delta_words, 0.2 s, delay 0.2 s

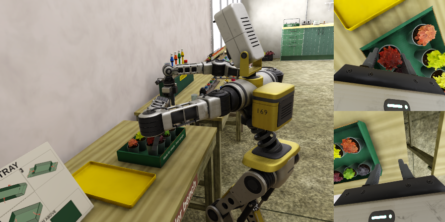R -18 492 1431, 0 100 0, 41 0 91, 50. L -122 569 1091, -31 94 -15, -41 1 91, 58. Base. Camera 1454, -3 35 94, 100 9 0

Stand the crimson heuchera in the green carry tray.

R right 0 L down 27 away 1 tipaway 1 open 20 B500500500
